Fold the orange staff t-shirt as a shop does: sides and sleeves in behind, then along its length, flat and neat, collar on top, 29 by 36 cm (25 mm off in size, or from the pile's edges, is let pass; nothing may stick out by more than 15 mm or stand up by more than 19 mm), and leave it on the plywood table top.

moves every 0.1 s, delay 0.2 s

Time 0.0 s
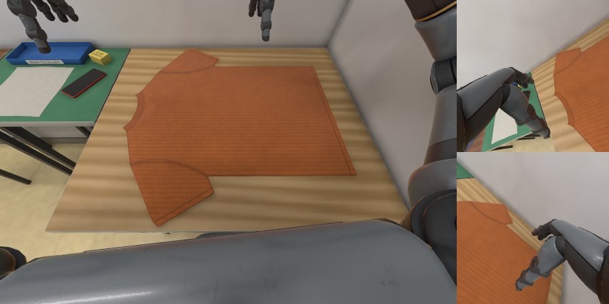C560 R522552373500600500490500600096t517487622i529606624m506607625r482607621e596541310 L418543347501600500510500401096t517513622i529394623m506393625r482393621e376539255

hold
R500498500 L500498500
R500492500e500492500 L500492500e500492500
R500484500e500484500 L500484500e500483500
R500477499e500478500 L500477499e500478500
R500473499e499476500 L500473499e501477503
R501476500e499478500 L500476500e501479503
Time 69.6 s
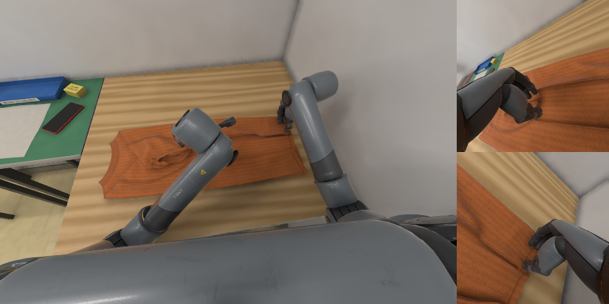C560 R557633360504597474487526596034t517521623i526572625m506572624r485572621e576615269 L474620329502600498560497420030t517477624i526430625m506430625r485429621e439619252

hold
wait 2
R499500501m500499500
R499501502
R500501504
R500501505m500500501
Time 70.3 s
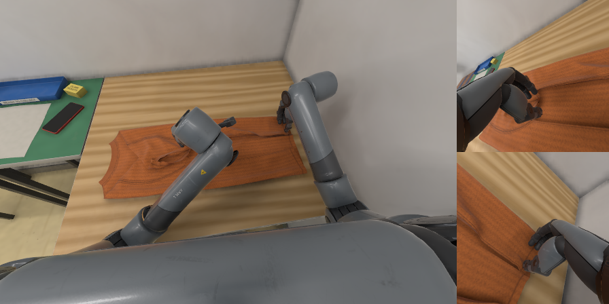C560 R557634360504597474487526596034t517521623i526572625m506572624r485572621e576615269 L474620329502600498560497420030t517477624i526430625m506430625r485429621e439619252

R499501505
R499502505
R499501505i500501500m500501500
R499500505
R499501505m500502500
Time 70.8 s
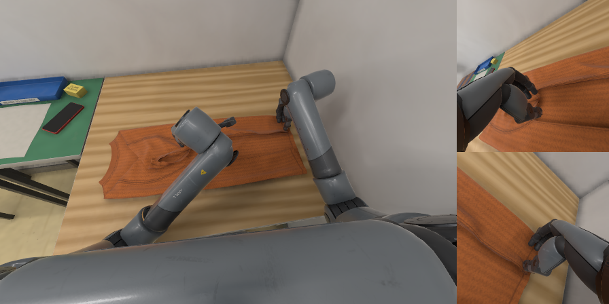C560 R556634363504597474487526596033t517521623i526571624m506571625r485572621e576614271 L474620329502600498560497420030t517477624i526430625m506430625r485429621e439619252

R499501505
R500501505i500502500m500502500
R500501504
R500501503
Ri500502501
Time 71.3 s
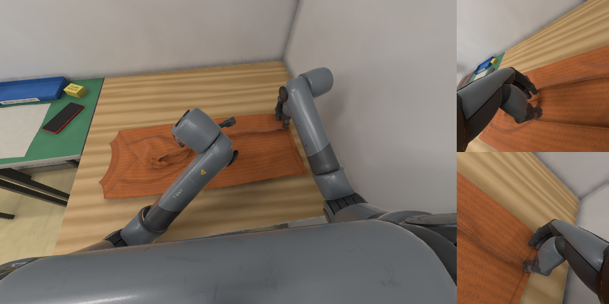C560 R556634366504597474487526596033t517521623i526571624m506572624r485572621e576613273 L474620329502600498560497420030t517477624i526430625m506430625r485429621e439619252

Rm500502501
hold
R500501500
Ri500503500
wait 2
R500495500 L498499503500504500500
R499488500 L495498506501509500500
R498484499501500500500i500501500 L493498508501511500500
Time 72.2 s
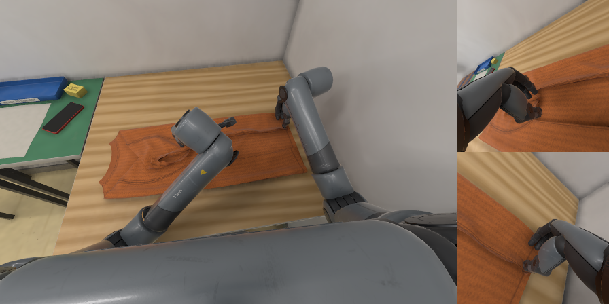C560 R556634366504597474487526596034t517521623i526572625m506572625r485572621e575613274 L474620329502600498560497420030t517477624i526430625m506430625r485429621e439619252

R497481499501499501500i500499500m500499500 L491497508501512500500
R495482498501498501500i500498500 L491496508501514501500
R492483497502498500500 L491496509500515501500
R486485495502497500500 L490496510500515500500
R479486494502495501500 L490497510501515500500
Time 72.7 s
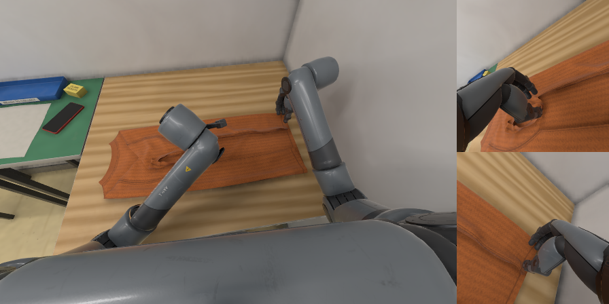C560 R555626366503597476486524596035t517521623i526573625m506573625r485572621e575612276 L470619333501600499541498409030t517477624i526430625m506430625r485429621e432618252

R473489493503494501500 L490497509501514500500
R470490492503494501500 L491497509501513500500
R472493492502494500500 L493497508501512500500
R477495494502495500500 L495498506501509500500
R486497497 L497499503500505500500
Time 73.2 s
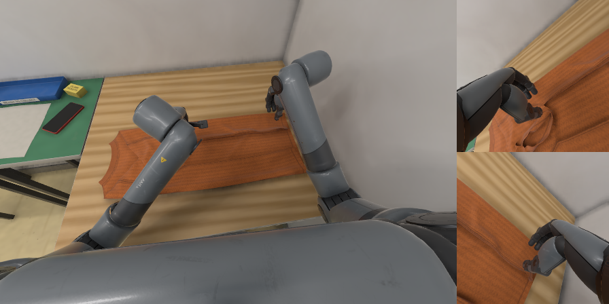C560 R542619362504598481477519595034t517521623i526572625m506573625r485572621e572613277 L465617338500600499514499401030t517477624i526430625m506430625r485429621e424616252

hold
hold
L500500500
B500500501
B500500511
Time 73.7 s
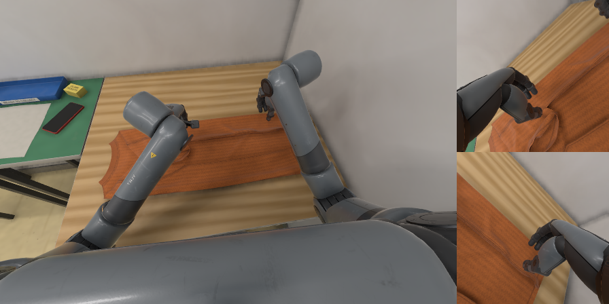C560 R536617361505598483473517595034t517521623i526572625m506573625r485572621e570613277 L464616340500600500505500400030t517477624i526430625m506430625r485429621e422615252

B500500528
R498500499500499500500 L499500499 B500500546
B500500553
L498500500 B500500548
B500500533
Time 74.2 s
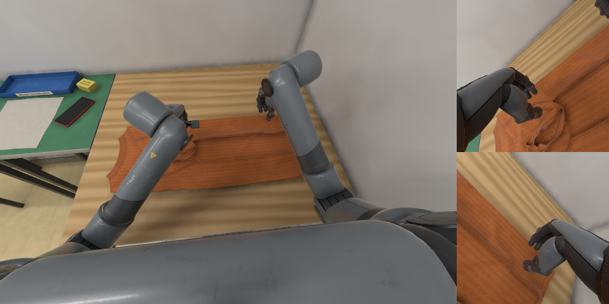C560 R536618361505598483472517594034t517521623i526572625m506573625r485572621e570613277 L463616339500600500506500400030t517477624i526430625m506430625r485429621e422615252

B500500513
R503500500 L503499500
hold
L500500500
hold
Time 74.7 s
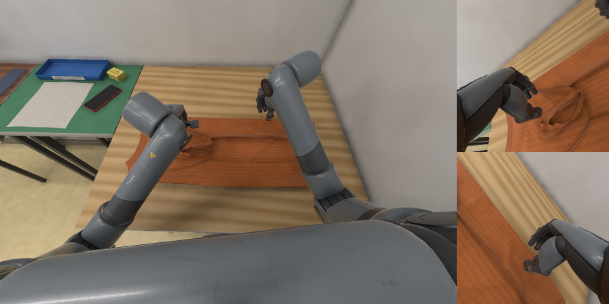C560 R536618361505598483472518594034t517521623i526572625m506573625r485572621e570613277 L464616340500600500506500400030t517477624i526430625m506430625r485429621e422615252

hold
hold
hold
R493500498500499500500 L497500502500504500500t500503500i500497500m500497500r500497500
R484500496 L493500504500507500500
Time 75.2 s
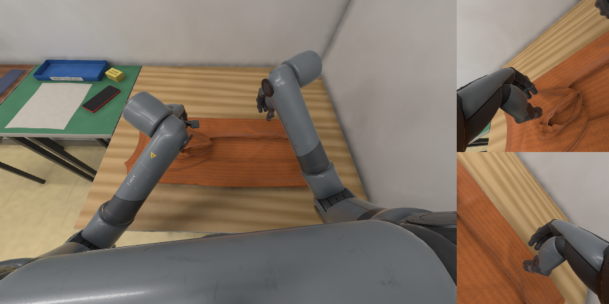C560 R536618361505598483472518594034t517521623i526572625m506573625r485572621e570613277 L464616340500600500506500400030t517477624i526430625m506430625r485429621e422615252

R479500495500498500500 L490500506500509500500i500498500
R477500494500498501500 L489500507500510500500
R476501494500498501500 L489499507500512500500
R474501493499497501500 L488499507500513500500
R471501492499497501500e500497506 L487500508500513500500
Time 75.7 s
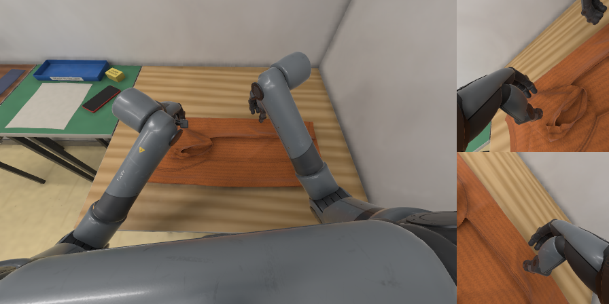C560 R528618358505598483469517594034t517521623i526572625m506573625r485572621e567614277 L460616342500600500493500400036t517479624i526427625m506427625r485427621e419614252

R469501492500497500500e502496508 L486500509500513500500
R468501492500497501500e495498506 L485500509500515500500
R467501492500496501500e495497508 L485500509500516500500
R466500491500496501500e497494511 L485500510500516500500
R465500491499497501500e494495510 L484500510500516500500
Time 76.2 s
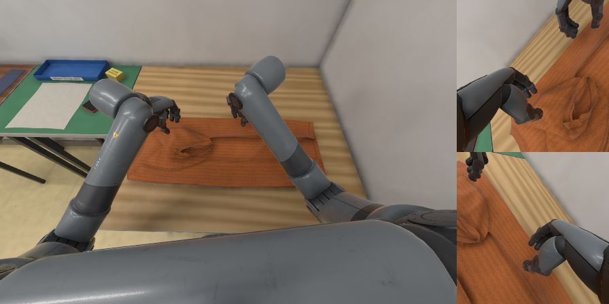C560 R511618354505598483464518592034t517521623i526572625m506573625r485572621e565613280 L453616347500600499466499406036t517479624i526427625m506427625r485427621e412610253

R465501491499497501500e495493513 L483500510500516500500
R464501491500496501500e494493513 L483500511500516500500
R464501491500496501500e490493512 L483500511500517500500
R464501490499496501500e491491514 L483500510500518500500
R464500490499496502500e492490515 L483500510500518500500
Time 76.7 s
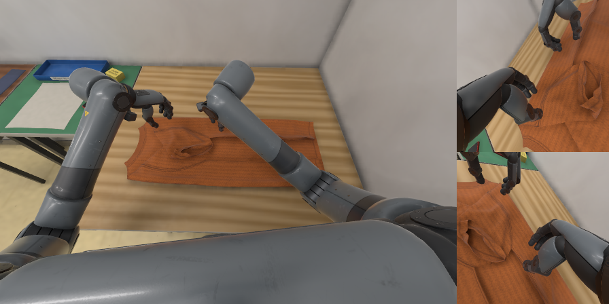C560 R492619350505598483457518589034t517521623i526572625m506573625r485572621e562609286 L444616352500600500439500421036t517479624i526427625m506427625r485427621e406605257

R465501491500497502500e492489516 L484499511500517500500
R466501491500497501500e490488516 L484499511500517500500
R467500491500496501500e491485518 L483500510500517500500
R468500491500496501500e492482520 L484500510500517500500
R469501492499497501500e492479520 L484499510500516500500
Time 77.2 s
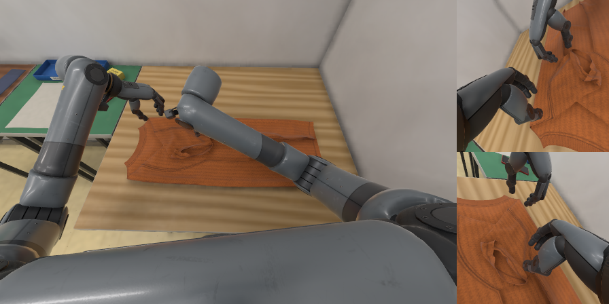C560 R472619345505598482451518586034t517521623i526572625m506573625r485572621e556603295 L434615358500600500416500446036t517479624i526427625m506427625r485427621e402598266

R471501493499497501500e490481517 L485499510499516500500
R473501493500497501500e489484514 L485500509500516501500
R475500493500498501500e489484512 L486499508500515501500
R477500494500498501500e489483511 L486499508500514500500
R480500494500498501500e490485509 L487499508500513500500
